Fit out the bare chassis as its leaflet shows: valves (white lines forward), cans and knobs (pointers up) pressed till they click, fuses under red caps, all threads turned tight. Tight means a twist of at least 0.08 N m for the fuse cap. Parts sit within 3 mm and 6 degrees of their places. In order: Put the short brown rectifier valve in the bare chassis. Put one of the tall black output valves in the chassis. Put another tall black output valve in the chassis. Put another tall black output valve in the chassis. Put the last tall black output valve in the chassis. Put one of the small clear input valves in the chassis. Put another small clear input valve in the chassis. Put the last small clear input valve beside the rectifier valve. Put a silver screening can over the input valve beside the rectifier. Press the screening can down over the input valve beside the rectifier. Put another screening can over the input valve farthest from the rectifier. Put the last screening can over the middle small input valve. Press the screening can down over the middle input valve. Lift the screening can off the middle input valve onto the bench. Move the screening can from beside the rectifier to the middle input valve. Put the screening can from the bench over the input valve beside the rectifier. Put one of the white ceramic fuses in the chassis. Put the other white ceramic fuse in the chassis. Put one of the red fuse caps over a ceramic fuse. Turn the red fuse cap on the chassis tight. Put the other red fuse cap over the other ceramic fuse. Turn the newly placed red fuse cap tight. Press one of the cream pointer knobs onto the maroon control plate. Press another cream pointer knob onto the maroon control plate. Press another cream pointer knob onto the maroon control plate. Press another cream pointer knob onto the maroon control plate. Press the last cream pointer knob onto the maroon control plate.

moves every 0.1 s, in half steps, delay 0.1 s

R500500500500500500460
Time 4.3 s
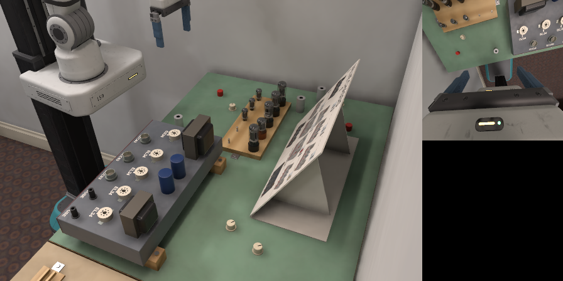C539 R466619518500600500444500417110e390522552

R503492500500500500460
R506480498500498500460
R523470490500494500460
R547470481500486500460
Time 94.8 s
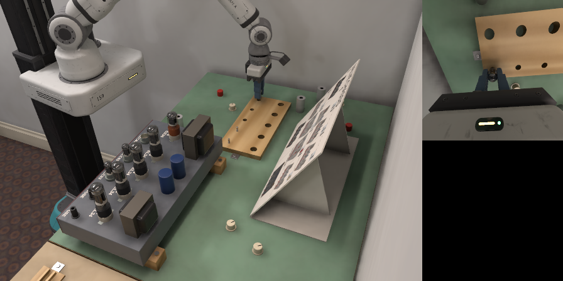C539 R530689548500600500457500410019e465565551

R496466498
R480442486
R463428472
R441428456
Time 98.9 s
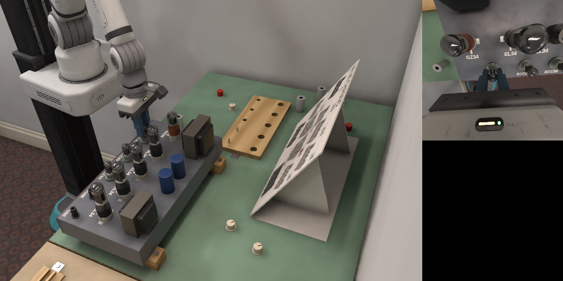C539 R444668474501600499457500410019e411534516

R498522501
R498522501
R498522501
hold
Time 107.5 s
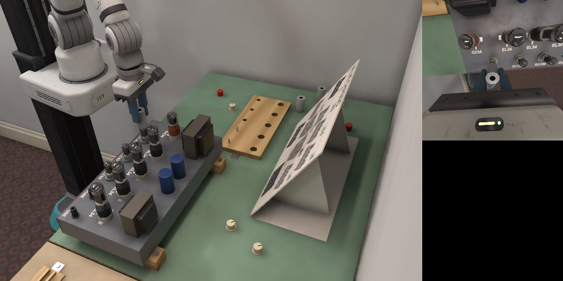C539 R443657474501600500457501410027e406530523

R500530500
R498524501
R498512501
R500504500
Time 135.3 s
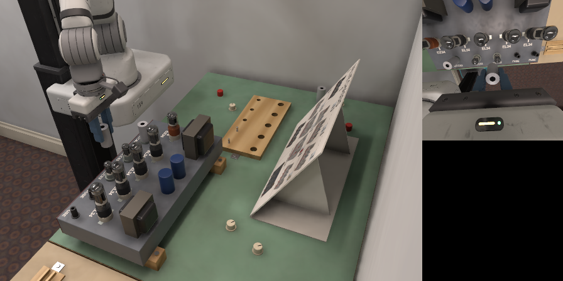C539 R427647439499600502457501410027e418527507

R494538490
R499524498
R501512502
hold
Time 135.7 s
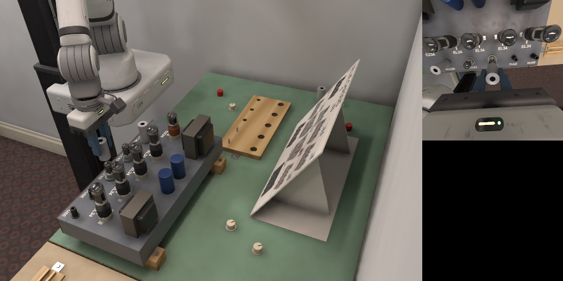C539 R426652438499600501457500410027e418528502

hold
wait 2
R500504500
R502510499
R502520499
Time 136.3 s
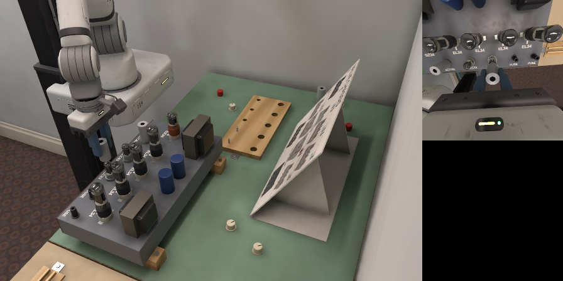C539 R426653438499600501457500410027e418529501

R502528499
R500532500
R500534500
R500530500
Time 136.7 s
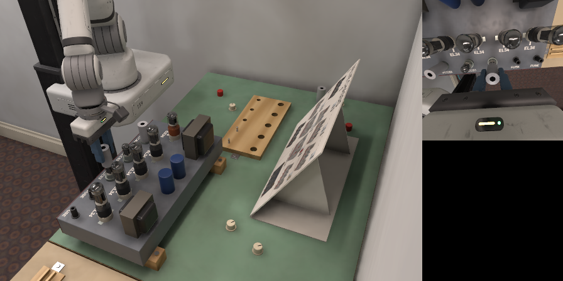C539 R427659438499600501457500410027e419531496

R500524500
R499512503
R499504503
hold
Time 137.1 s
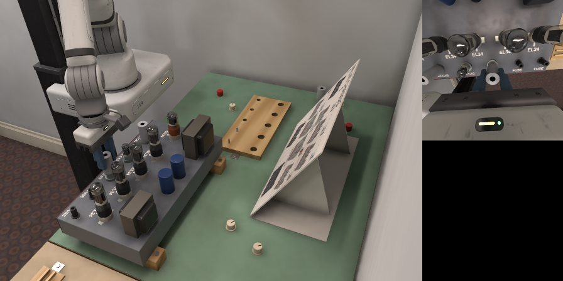C539 R427663438499600501457500410027e419532494

hold
hold
R500502500
R498504501
R498512501
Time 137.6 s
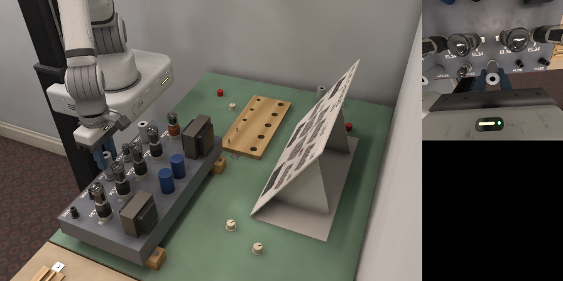C539 R427664438499600501457500410027e419532494

R500520500
R500520500
R500526500
R500532500
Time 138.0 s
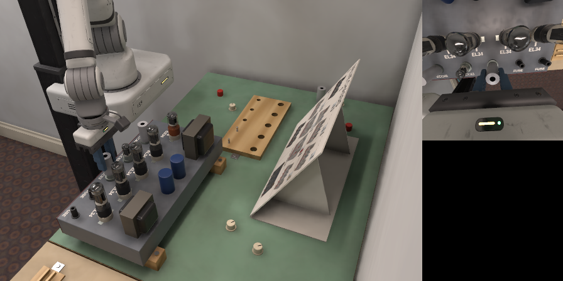C539 R426664438499600500457500410027e419532493

R502538499
R502542499
R502534499
hold
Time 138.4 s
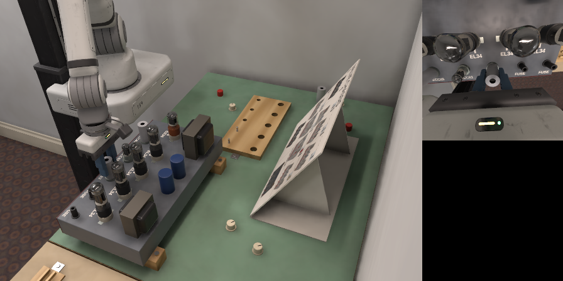C539 R427669438498600501457500410027e420534489

hold
R499506503
R499500503
R499496503
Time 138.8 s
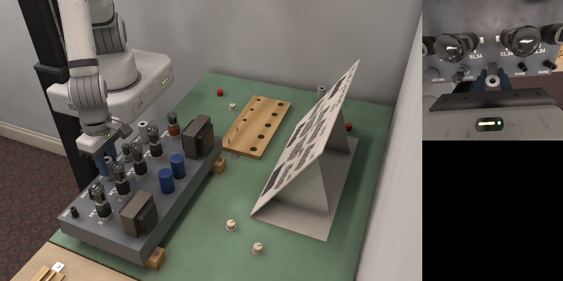C539 R427669438498600501457500410027e420534490

R499494503
hold
hold
R499494503500500500513
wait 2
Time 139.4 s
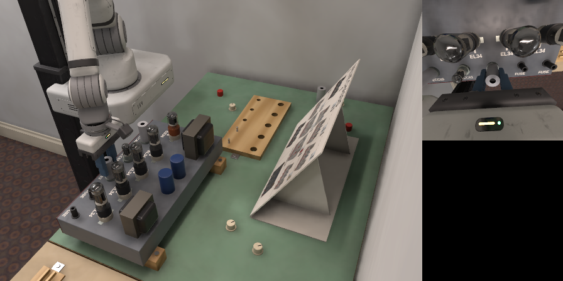C539 R426668438498600501457500410036e420534490

hold
R501498497
hold
hold
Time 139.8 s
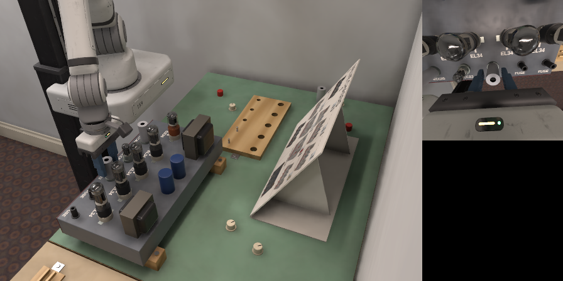C539 R427668438498600501457500410040e420534490

hold
R500486500
R500466500
R504438502
R510420508500500500504
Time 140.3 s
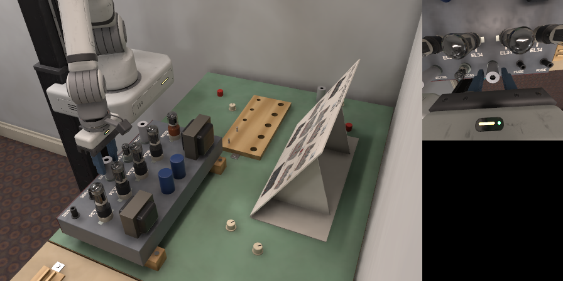C539 R427663438498600501457500410040e419531496

R530416522500494500500
R551424537500488500500
R574444551502484499500
R586464560502482499500
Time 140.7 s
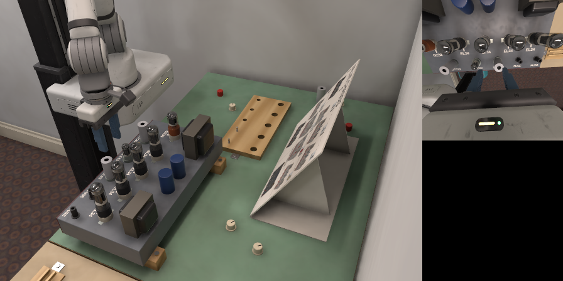C539 R434647444498600500462500407044e420525511

R592482566502480499500
R595490566500478500500
R596498568500478500500
R595502566501476497500
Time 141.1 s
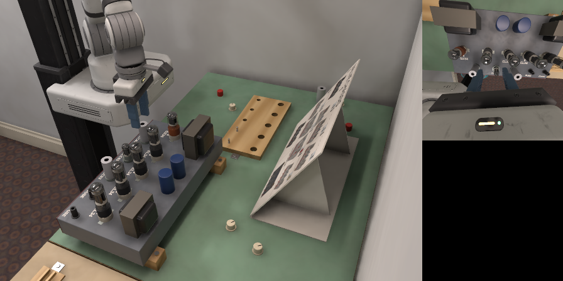C539 R453643457498600500476500403044e423524520

R596508568501476497500
R597510567502476499500
R597512567502474499500
R596514565502474499500
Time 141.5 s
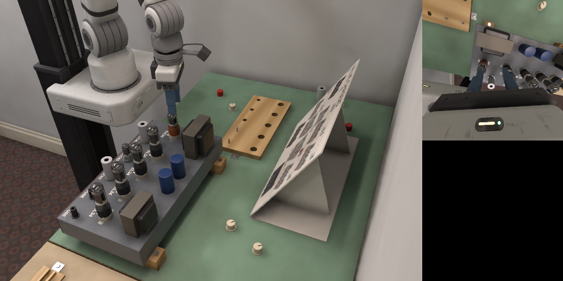C539 R473644471498600500494500400044e429524522

R595516566501474497500
R595518566501474497500
R595518566501472497500
R595518566502472499500
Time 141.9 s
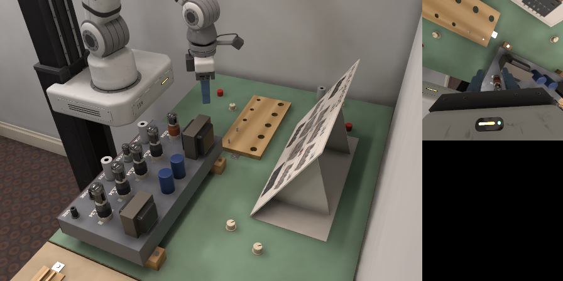C539 R492647485498600500513500401044e438526523

R596518565502472499500
R596520565502474499500
R595522566501474497500
R595522566501474497500
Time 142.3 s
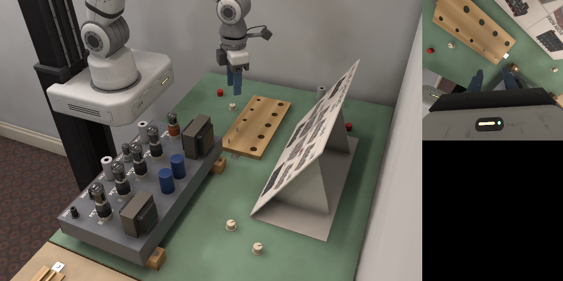C539 R512650499498600500532500405044e451530524

R595522566502474499500
R596522565502474499500
R595524566501474497500
R594524565499474498500
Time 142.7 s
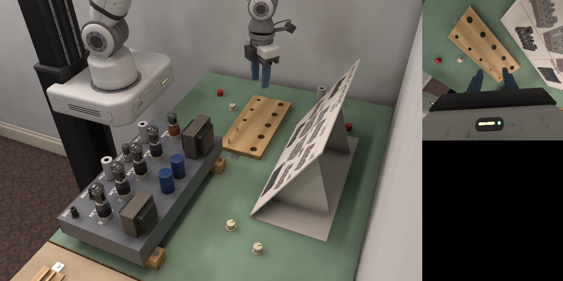C539 R532655513499600500549500413044e465537528

R594524565500476500500
R594526565502478499500
R591526564501478497500
R591526564501478497500
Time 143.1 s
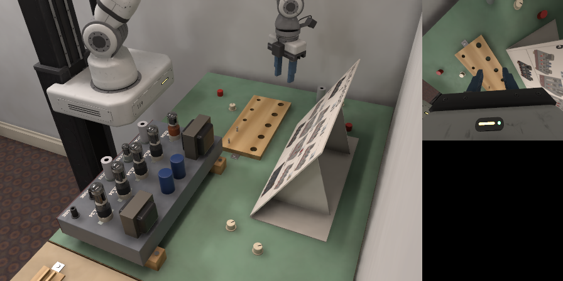C539 R551660526499600500563500423044e480547533

R591528564501480497500
R593532563500482500500
R589538561500484500500
R582546558501488497500
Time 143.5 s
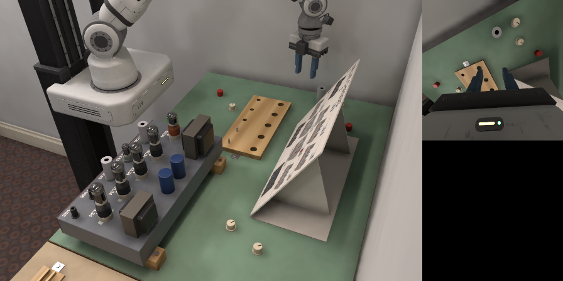C539 R570666540499600499574500432044e493562539

R563554546
R542556530
R523544514
R508528505
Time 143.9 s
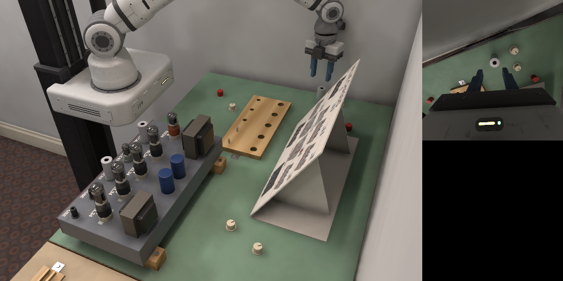C539 R582677548500600499576500435044e502575543

R500512500500500500500
hold
hold
hold
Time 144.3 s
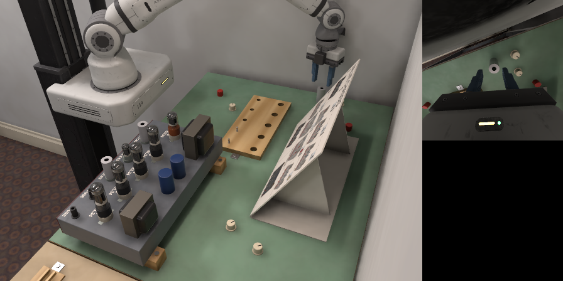C539 R583679549500600499576500435044e502576543

hold
hold
R502512499
R505526497
R504544495
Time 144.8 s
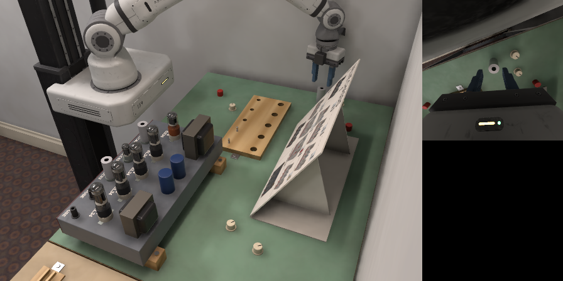C539 R583681548500600499576500435044e503578543

R502552496
R499544498
R500528500
hold
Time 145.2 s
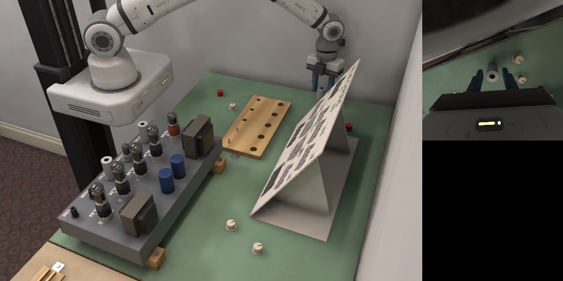C539 R584690548500600499576500435044e506583543

hold
R498500501500500500460
R498500501500500500460
R500500500500500500460
